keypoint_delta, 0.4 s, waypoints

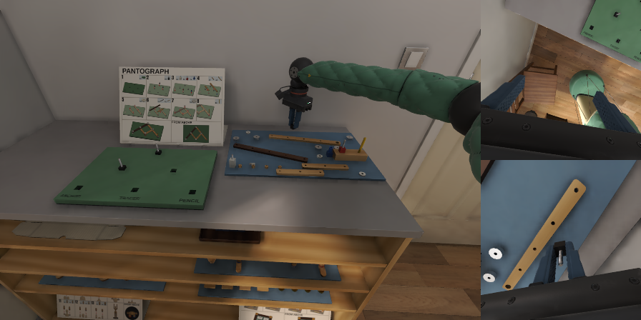R 220 400 843, 0 100 0, -59 0 80, 17. L -592 -20 334, 0 100 0, 99 0 11, 110. Base. Head -6 34. Camera 466, 0 57 82, 100 0 0

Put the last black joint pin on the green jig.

R373496426487500511514500488 L500500500 B500500500
